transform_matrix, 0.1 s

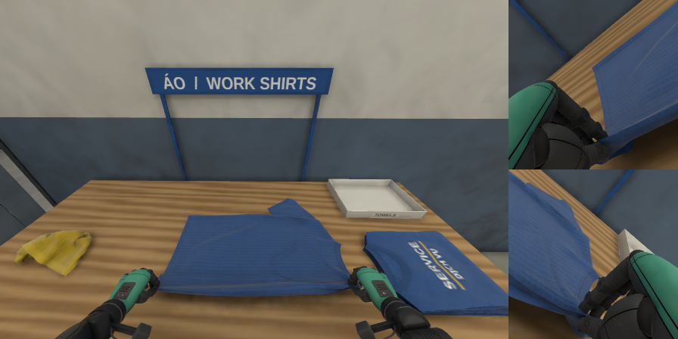R 347 -310 71, 36 0 -93, 93 1 36, 2, tips 14 34 124, 21 50 126, 4 51 127, -13 49 122, -27 49 109. L 340 309 73, 34 0 -94, -94 0 -34, 0, tips 16 -36 125, 22 -51 126, 3 -50 127, -12 -47 122, -27 -49 109. Base. Head 0 32. Camera 98 0 661, 84 0 -54, 0 -100 0
right matrix: -0.004 0.935 0.355 0.347 1.000 0.006 -0.004 -0.310 -0.006 0.355 -0.935 0.071; gripper: 0.002; thumb: 0.014 0.034 0.124; index: 0.021 0.050 0.126; middle: 0.004 0.051 0.127; ring: -0.013 0.049 0.122; little: -0.027 0.049 0.109
left matrix: -0.002 -0.941 0.339 0.340 -1.000 0.002 0.000 0.309 0.000 -0.339 -0.941 0.073; gripper: 0.000; thumb: 0.016 -0.036 0.125; index: 0.022 -0.051 0.126; middle: 0.003 -0.050 0.127; ring: -0.012 -0.047 0.122; little: -0.027 -0.049 0.109
base: 0.000 0.000 0.000
head: -0.001 0.558

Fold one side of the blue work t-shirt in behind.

right matrix: -0.004 0.938 0.347 0.325 1.000 0.003 0.004 -0.311 0.003 0.347 -0.938 0.046; gripper: 0.000; thumb: 0.021 0.077 0.100; index: 0.018 0.024 0.111; middle: 0.005 0.035 0.118; ring: -0.013 0.047 0.121
left matrix: -0.001 -0.941 0.338 0.317 -1.000 0.001 0.000 0.309 0.000 -0.338 -0.941 0.047; thumb: 0.022 -0.083 0.098; index: 0.018 -0.025 0.112; middle: 0.006 -0.035 0.118; ring: -0.012 -0.048 0.122
head: -0.002 0.559
